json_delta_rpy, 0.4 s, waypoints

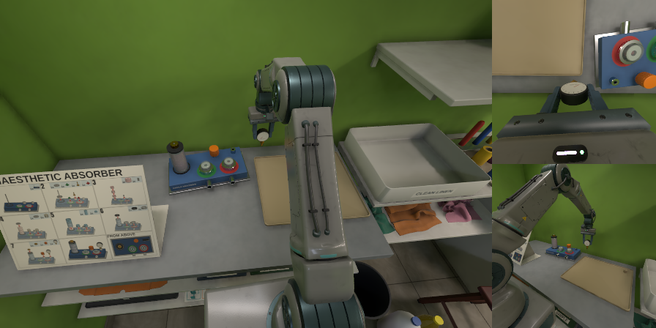R 677 -26 147, 0 1 -100, -5 100 1, 51. Base. Camera 3 139 723, 67 -10 -73, -15 -99 0

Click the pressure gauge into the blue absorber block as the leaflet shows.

{"arm": {"position": {"x": 15.6, "y": 93.4, "z": -3.0}, "rotation": {"roll": 0.2, "pitch": 0.0, "yaw": 1.8}, "grip": 0.37}}
